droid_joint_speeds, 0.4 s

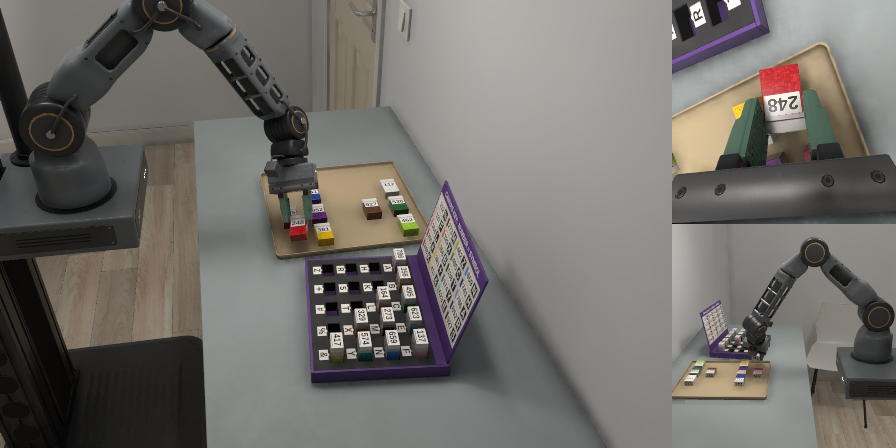R joints -1 40 108 -55 46 -29, 503 -102 67, 3 -59 -81, -96 21 -19, 33. Torso joints 525. Base. Camera 383 -1138 804, 15 79 -59, 98 -18 2

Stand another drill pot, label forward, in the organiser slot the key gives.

[0.33, -0.12, -0.08, 0.37, -0.35, -0.04, 0.69, 0.000, 0.000, 0.000, 0.000]
